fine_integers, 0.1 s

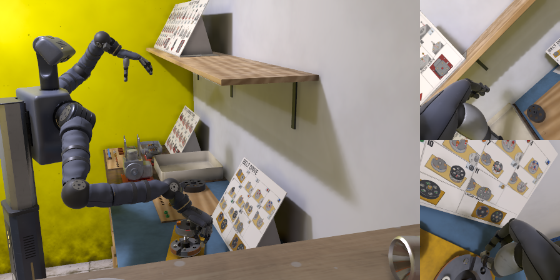R 349 -602 862, 0 -1 -100, 71 -70 1, 1, tips 15 35 124, 16 57 125, 7 45 63, -10 43 56, -22 42 51. L 470 71 1373, 25 -6 -97, -85 46 -24, 96, tips 15 12 123, 21 -106 124, 4 -106 125, -13 -107 122, -28 -104 102. Camera -460 -1789 1609, 56 79 -26, 81 -58 -1
34884,-60201,86249,28900,12026,-101,116,1513,3461,12398,1596,5686,12508,683,4469,6267,-1013,4257,5597,-2180,4163,5072,46982,7052,137284,-15198,25230,-2614,9600,1508,1199,12309,2108,-10571,12422,399,-10625,12528,-1253,-10685,12156,-2815,-10441,10220

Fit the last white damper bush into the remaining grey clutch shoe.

34214,-59961,87329,28896,12033,-109,0,1609,4395,12139,1706,4750,12186,680,4467,6251,-1065,4209,5643,-2139,4164,5071,46960,7080,137292,-15197,25229,-2619,9600,1508,1199,12309,2108,-10571,12422,399,-10625,12528,-1253,-10685,12157,-2815,-10441,10220
